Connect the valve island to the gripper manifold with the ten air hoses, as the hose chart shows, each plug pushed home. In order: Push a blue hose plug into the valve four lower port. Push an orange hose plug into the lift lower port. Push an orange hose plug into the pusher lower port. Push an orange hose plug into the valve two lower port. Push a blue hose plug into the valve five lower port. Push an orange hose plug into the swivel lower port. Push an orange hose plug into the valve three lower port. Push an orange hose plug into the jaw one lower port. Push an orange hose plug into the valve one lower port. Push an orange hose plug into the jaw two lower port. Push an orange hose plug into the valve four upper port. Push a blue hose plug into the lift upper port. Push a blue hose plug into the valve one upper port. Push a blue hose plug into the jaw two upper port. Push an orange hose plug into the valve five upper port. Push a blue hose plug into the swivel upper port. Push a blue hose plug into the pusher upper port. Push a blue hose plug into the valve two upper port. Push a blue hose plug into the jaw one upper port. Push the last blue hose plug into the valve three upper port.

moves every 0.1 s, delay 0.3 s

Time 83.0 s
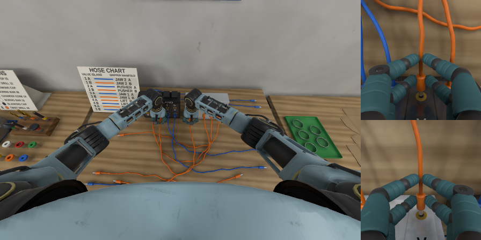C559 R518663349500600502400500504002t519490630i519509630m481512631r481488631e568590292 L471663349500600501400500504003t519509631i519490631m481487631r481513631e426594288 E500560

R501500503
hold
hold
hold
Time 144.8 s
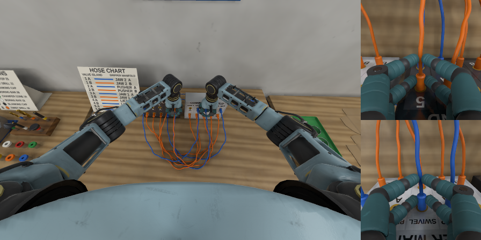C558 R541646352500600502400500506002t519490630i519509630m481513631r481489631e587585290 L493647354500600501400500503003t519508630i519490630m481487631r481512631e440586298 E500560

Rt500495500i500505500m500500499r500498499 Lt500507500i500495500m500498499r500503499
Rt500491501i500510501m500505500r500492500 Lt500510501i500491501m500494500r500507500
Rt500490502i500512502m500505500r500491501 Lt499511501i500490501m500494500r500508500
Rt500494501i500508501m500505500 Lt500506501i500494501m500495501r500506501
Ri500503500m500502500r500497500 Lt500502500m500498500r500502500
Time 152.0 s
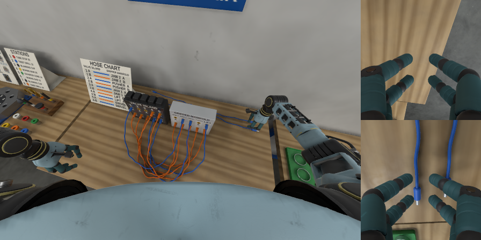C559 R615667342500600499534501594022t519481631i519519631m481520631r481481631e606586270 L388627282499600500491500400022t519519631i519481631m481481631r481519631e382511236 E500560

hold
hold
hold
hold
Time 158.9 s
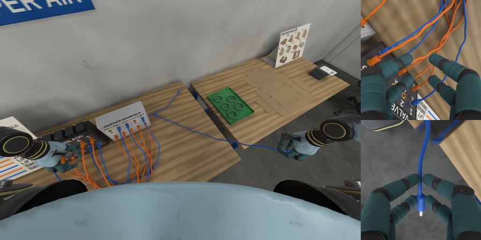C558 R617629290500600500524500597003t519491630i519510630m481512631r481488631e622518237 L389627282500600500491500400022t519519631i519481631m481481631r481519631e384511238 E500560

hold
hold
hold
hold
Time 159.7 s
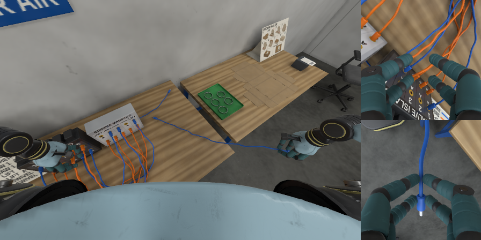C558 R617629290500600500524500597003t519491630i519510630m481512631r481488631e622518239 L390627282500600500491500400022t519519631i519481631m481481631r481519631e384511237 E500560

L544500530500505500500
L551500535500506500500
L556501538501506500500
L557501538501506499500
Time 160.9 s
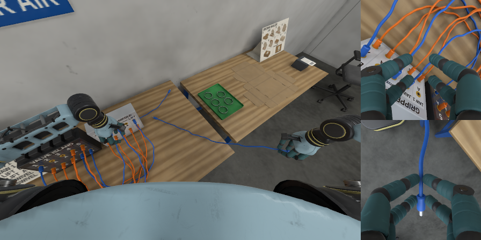C558 R617629290501600500524500597002t519491630i519510630m481512631r481488631e622518239 L433628312501600499476499403022t519519631i519481631m481481631r481519631e383577259 E500560

L555506541501507500500e546512551
L547515544502507500500e544505545
L538524546502507500500
L526535547502506500500
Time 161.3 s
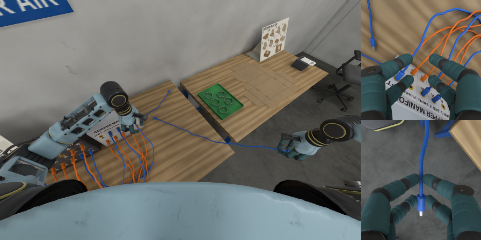C558 R617629290501600500524500597002t519491630i519510630m481512631r481488631e622517239 L450628323500600499469499405022t519519631i519481631m481481631r481519631e395588272 E500560

L515543547502505500500
L504549546502504499500
L497553544502504499500
L492556540
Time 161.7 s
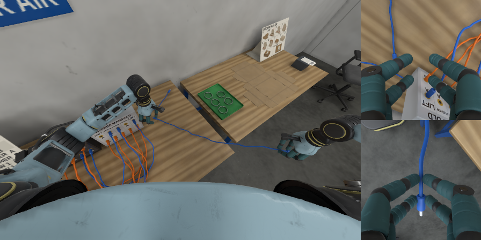C558 R617629290500600500524500597002t519491630i519510630m481512631r481488631e622517239 L465637340499600499462498407022t519519631i519481631m481481631r481519631e413590287 E500560

L492556535502503500500
L493550525
L494541514
L495526506
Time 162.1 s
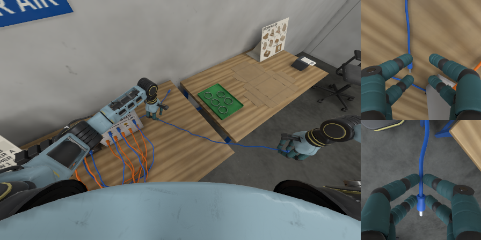C558 R617629290500600500524500597002t519491630i519510630m481512631r481488631e622517238 L466654354500600498459498409022t519519631i519481631m481481631r481519631e425590292 E500560

L495514502
hold
hold
hold
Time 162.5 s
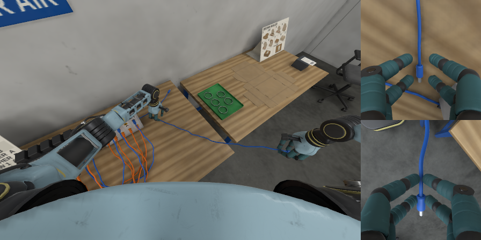C559 R616629290500600500524500597002t519491630i519510630m481512631r481488631e621517238 L465667359500600499458499409022t519519631i519481631m481481631r481519631e432591294 E500560

hold
hold
hold
L498499499
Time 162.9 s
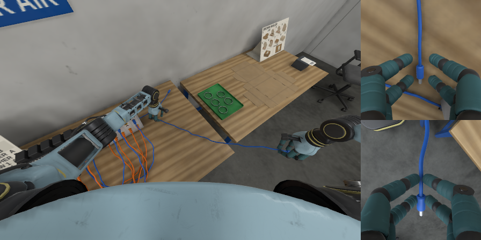C558 R617629290500600500524500597002t519491630i519510630m481512631r481488631e622517238 L465668359500600500457500410022t519519631i519481631m481481631r481519631e432591294 E500560

hold
L498499500
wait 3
L499509499500499500500
L499519499500498500500
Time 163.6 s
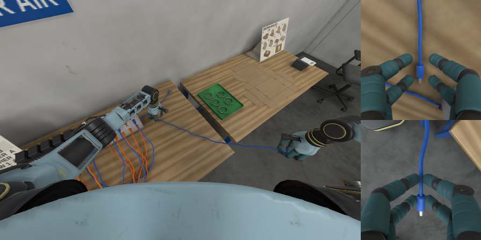C558 R617629290500600500524500597002t519491630i519510630m481512631r481488631e622517238 L464668360500600500457500410022t519519631i519481631m481481631r481519631e432591294 E500560

L499524499
L499523499
L499516499
hold
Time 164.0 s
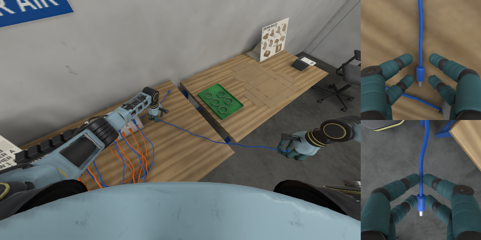C558 R617629290500600500524500597002t519492630i519510630m481512631r481488631e622517238 L464673360500600499459499409022t519519631i519481631m481481631r481519631e435591294 E500560

hold
hold
Lm500499500
hold
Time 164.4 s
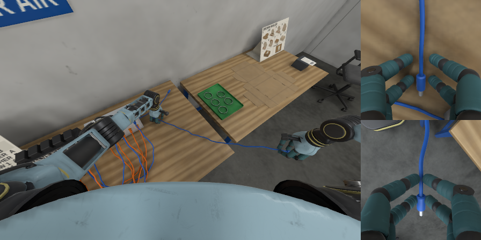C558 R616629290500600500524500597002t519492630i519510630m481512631r481488631e622517239 L464676360500600500459500409022t519519631i519481631m481481631r481519631e438591295 E500560

Lt500495500i500504500m500504500r500496500
Rm500476488
Li500504500
Lt500495500i500504500m500504500r500496500
Lt500495500i500504500m500504500
Li500504500m500504500r500496500
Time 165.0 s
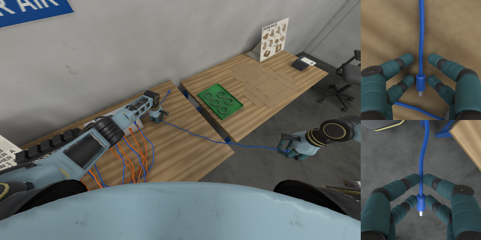C558 R616629290500600500524500597002t519492630i519510630m481512631r481488631e622518239 L464676360500600500459500409016t519515631i519483631m481484631r481516631e439591295 E500560

Lt500497500i500504500m500499500r500501500
Lt500493497i500511495m500512495r500488495
Lt500484492i500523487m500526487r500475487
Lt500483491i500525486m500528485r500472486
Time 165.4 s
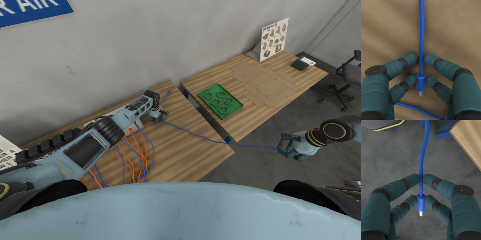C558 R616629290500600500524500597002t519492630i519510630m481512631r481488631e622518239 L464676360500600500459500409007t519511631i519488631m481486631r481514631e438591295 E500560

R498499500 L499495498t500482490i500526485m500529484r500472485
R495499501500499500500 L500485496
R492498502500497500500 L503470491
R490498503500496500500 L507456483
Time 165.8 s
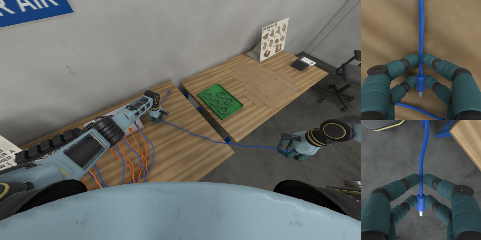C558 R616629290500600500524500597002t519492630i519510630m481512631r481488631e622517239 L464676360500600500459500409003t519509630i519490630m481488630r481512630e438591295 E500560

R487497504500496500500 L511447475i500525485
R485497505500495500500 L513442470t500483491r500473485
R482497507501494500500 L514439469m500528485
R480498508501493500500 L513439468499499500500
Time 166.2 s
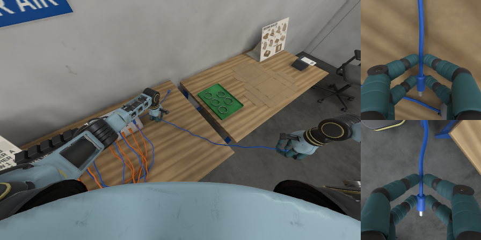C559 R614629291500600500521500598002t519492630i519510630m481512631r481488631e622518239 L466666357500600500459500409003t519509630i519490630m481488630r481512630e428592291 E500560

R478497509501492500500 L507440466
R477497510500492500500 L499442463499498500500i500525486
R476497510500492500500 L485449460499497500500m500527485
R476496510500492500500 L471458458499496500500i500524486r500474486e460489484
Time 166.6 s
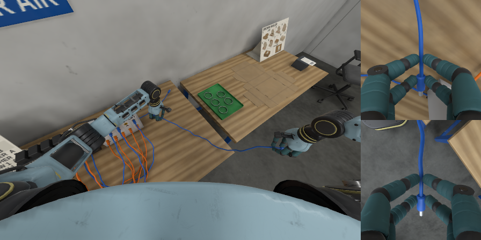C558 R609629294501600500514500599002t519492630i519510630m481512631r481488631e623520241 L471647347500600501459501409003t519509630i519490630m481488631r481512630e419592289 E500560

R476496510501491501500 L458470459499494500500e451483478
R476496510501491501500 L449481460498494500500e447480471
R477497510500491500500 L443489462498493500500
R477497510500492500500 L441493464498493500500
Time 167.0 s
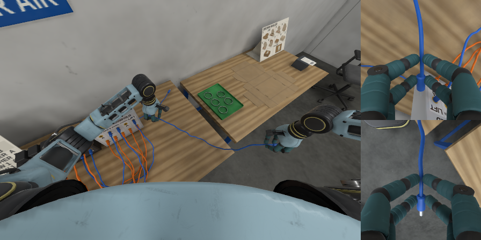C558 R601628297500600500505500600002t519492630i519510630m481512631r481488631e625525242 L466631335500600502463502407003t519509630i519490630m481488631r481512630e407589283 E500560

R479497509500492500500 L440495466499493501500
R480497509501493500500 L439496466499493501500
R483498507501494500500 L439497466499493501500
R485498506500495500500 L440497466499493500500
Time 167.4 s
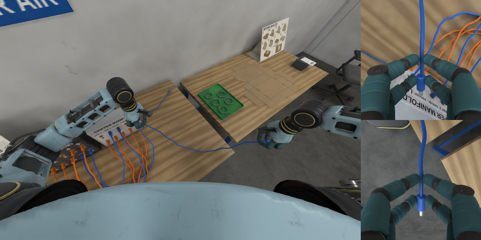C558 R594626301500600500495500600002t519492630i519510630m481512631r481488631e627533244 L448627323501600501470501405003t519509630i519490630m481488631r481512630e390582270 E500560

R487498505500495500500 L446497470499494500500
R490499504500496500500 L456496475499495500500
R493499503 L469497482
L483497490
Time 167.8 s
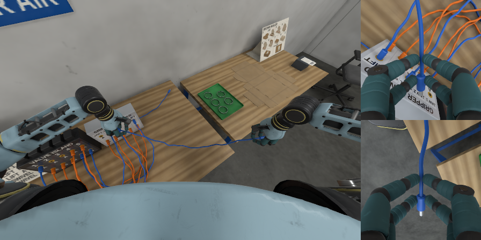C558 R589626304500600500488500599002t519492630i519510630m481512631r481488631e629542246 L428626313500600501478501402002t519509630i519490630m481488631r481512630e376562254 E500560

hold
hold
L499499498500499500500
hold
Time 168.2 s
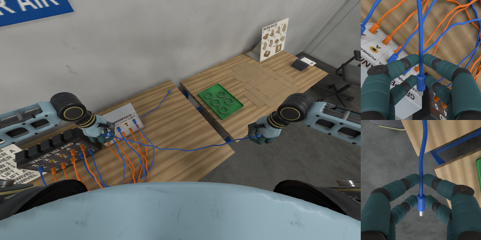C558 R587626306500600500485500599002t519492630i519510630m481512631r481488631e629547246 L418625308500600500481500402002t519509630i519490630m481488631r481512630e374548249 E500560

hold
L500500499
hold
hold
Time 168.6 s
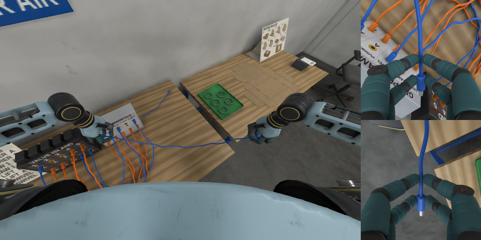C558 R587626306500600500485500599002t519492630i519510630m481512631r481488631e629547246 L418625308500600500482500402002t519509630i519490630m481488631r481512630e374548249 E500560

hold
B500501502
B498506510
B494513523
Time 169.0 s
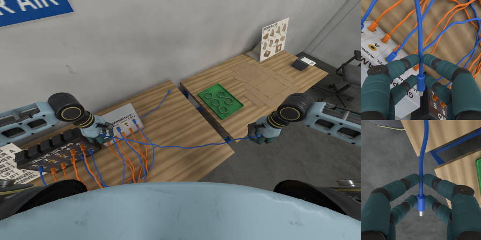C558 R587626306500600500485500599002t519492630i519510630m481512631r481488631e629547246 L418625308500600500482500402002t519509630i519490630m481488631r481512630e374548249 E500560

B491520536
B488526548
B486532558
B484536566
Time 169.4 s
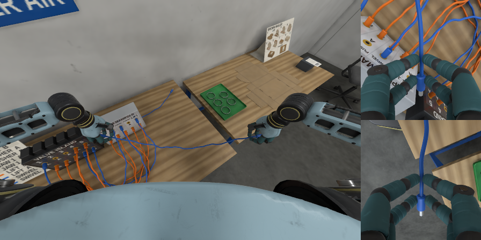C559 R586626305500600500485500599002t519492630i519510630m481512631r481488631e625547247 L417625307500600500482500402002t519509630i519490630m481488631r481512630e370548246 E500560

B482538571
B481539574
B481539573
B482538570
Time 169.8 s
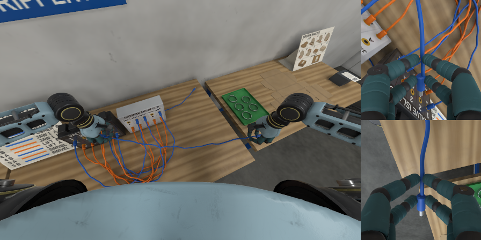C559 R586626305500600500485500599002t519492630i519510630m481512631r481488631e626547248 L418625307500600500482500402002t519509630i519490630m481488631r481512630e371548244 E500560

B483536565
B486531558
B489525548
B492519535
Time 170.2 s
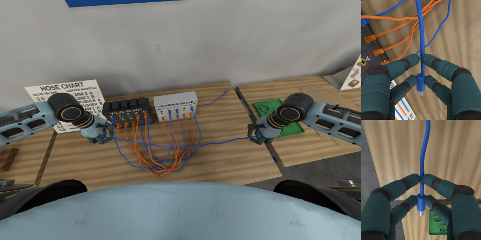C558 R587625305500600500485500599002t519492630i519510630m481512631r481488631e627547248 L418625308500600500482500402002t519509630i519491630m481488631r481512630e372548245 E500560

B494513522
B498505509
hold
hold
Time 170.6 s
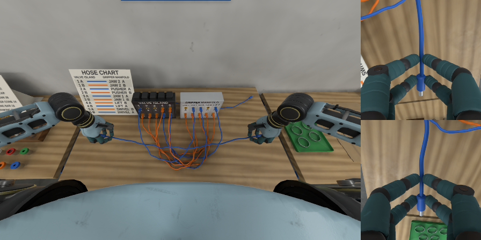C558 R587625306501600500485500599002t519492630i519510630m481512631r481488631e630547247 L419626308501600500482500402002t519509630i519491630m481488631r481512630e375548249 E500560

hold
hold
L498500497500500500500
hold
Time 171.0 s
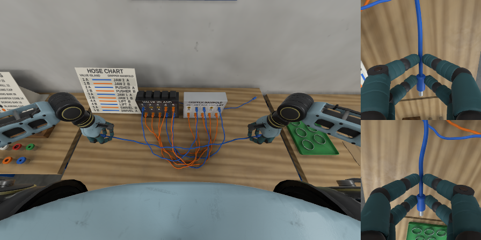C558 R587626306500600500485500599002t519492630i519510630m481512631r481488631e628547246 L418625308500600500482500402002t519509630i519491630m481488631r481512630e374548249 E500560

hold
L501499500
hold
hold
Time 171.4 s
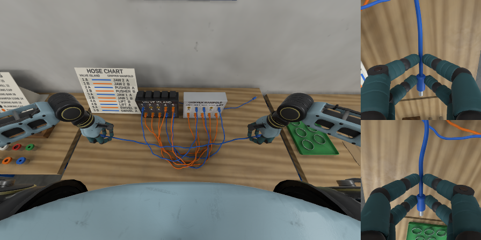C558 R587625306500600500485500599002t519492630i519510630m481512631r481488631e629547246 L418626308500600500482500402002t519509630i519491630m481488631r481512630e374548249 E500560

hold
hold
hold
hold
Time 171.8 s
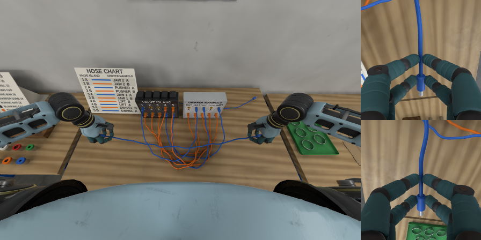C558 R586626306500600500485500599002t519492630i519510630m481512631r481488631e629547246 L418625308500600500482500402002t519509630i519491630m481488631r481512630e374548249 E500560

hold
R496501501500496500500 L504501501500504500500
R491503503500492500500 L509503503500508500500
R484505506500487500500 L516505506500513500500
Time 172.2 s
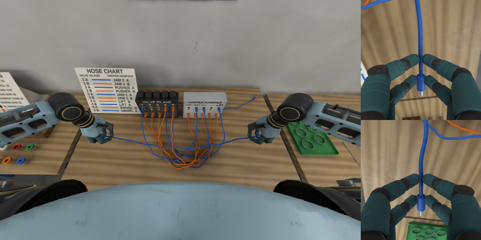C558 R587626306500600500485500599002t519492630i519510630m481512631r481488631e629547246 L418625308500600500482500402002t519509630i519491630m481488631r481512630e374548249 E500560

R479507508500483500500 L522507509500518500500
R475508510500479500500 L525508511501521500500
R473509511501477500500 L527509511501523500500
R473509512501476500500 L527509511501523501500
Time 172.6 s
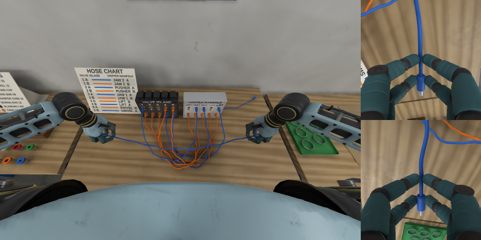C558 R583627307500600500475500597002t519492630i519510630m481512631r481488631e628560247 L421627309500600500472500404002t519509630i519491630m481488631r481512630e375557252 E500560

R473509511501476499500 L528509511501524501500
R473509511501477499500 L528509512501524500500
R473509512501477500500 L527510512500524500500
R473509512500477500500 L527510512500524500500
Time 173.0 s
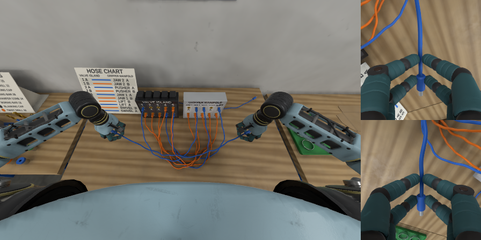C558 R575630311500600500451500587002t519492630i519510630m481512631r481488631e622575252 L430630313500600500449500414002t519509630i519491630m481488631r481512630e380571257 E500560

R473509512500476500500 L526510512501523500500
R474509512501476500500 L526509512501523500500
R474509512501476500500 L526509513501524500500
R474508512501477500500r500524488 L526509513501524500500
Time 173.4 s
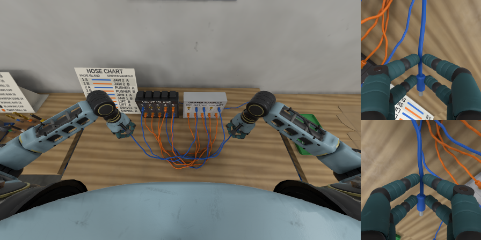C558 R566633315501600500430500571002t519492630i519510630m481513631r481488631e616583259 L439633317500600500427500431002t519509630i519491630m481488631r481512630e386580264 E500560

R474508513501477500500 L526509513501524500500
R475509513501477500500 L526509513501523500500
R476510515500476500500 L525509515501523500500
R480512520500476500500 L520511521501523500500
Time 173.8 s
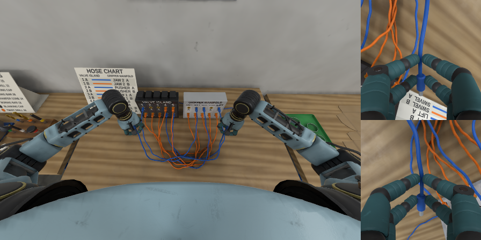C558 R558636320501600501413500550002t519492630i519510630m481513631r481488631e610588265 L448636322500600501411500454002t519509630i519491630m481488631r481512630e392585270 E500560

R485514528500477501500 L515514528500524500500
R492516538501478501500 L508517538500523500500
R498517545501480500500 L503518545501521500500
R501514544501485500500 L500514544501515500500
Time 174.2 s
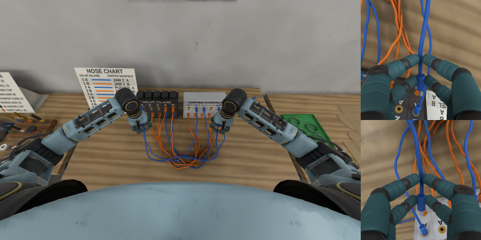C558 R550640326501600501403500524002t519492630i519510630m481513631r481488631e603590272 L455640328500600501402500479002t519509630i519491630m481488631r481512630e399588277 E500560

R502509537 L499509537
R501504523 L499504523
hold
hold
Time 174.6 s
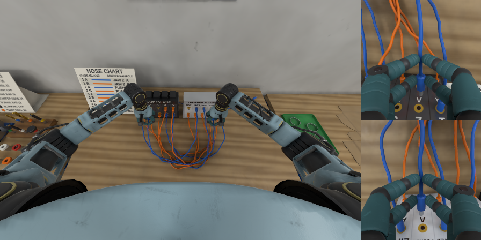C559 R549645340500600500400500503002t519492630i519510630m481513631r481488631e596590280 L457646341500600500400500501002t519509630i519491630m481488631r481512630e407588284 E500560

R501499499501500500500 L499499500501500500500
hold
hold
hold
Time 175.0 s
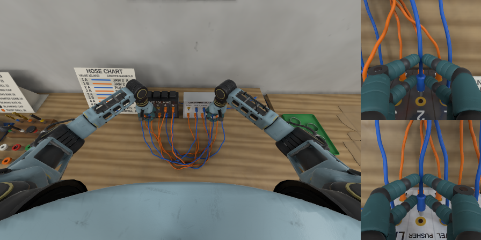C559 R549646344500600501400500502002t519492630i519510630m481513631r481488631e595589281 L457646346500600501400500502002t519509630i519491630m481488631r481512630e409588285 E500560

hold
hold
L501499498
hold
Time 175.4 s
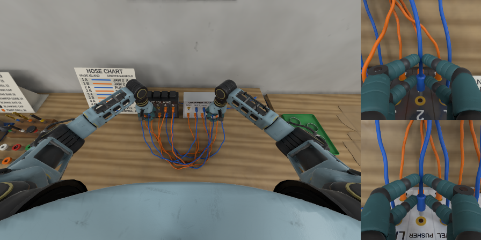C559 R550646344500600501400500502002t519492630i519510630m481513631r481488631e595589281 L457647346500600501400500502002t519509630i519491630m481488631r481512630e409588285 E500560

hold
hold
R500499504 L501500503
R500499508 L501499507
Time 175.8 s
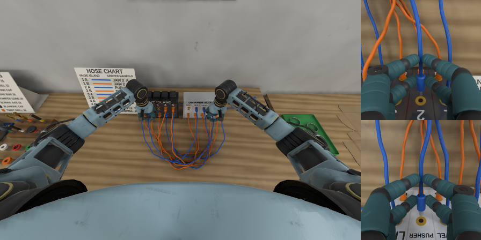C559 R550646344500600501400500502002t519492630i519510630m481513631r481488631e595589281 L457646346500600501400500502002t519509630i519491630m481488631r481512630e409588286 E500560

R500499510 L501499509
R500499508 L500499509
R500499507 L500499508
R500499506 L500499506
R500499506 L500499505
